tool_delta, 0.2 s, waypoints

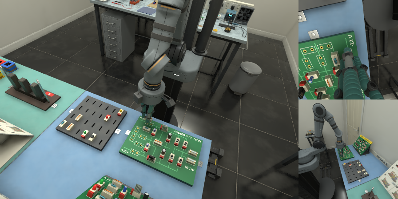R 46 600 446, 0 100 1, -14 -1 99, 19. Base. Camera 1466, 7 73 68, 100 -9 0

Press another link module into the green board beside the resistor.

R493497513501500502481 B500500500
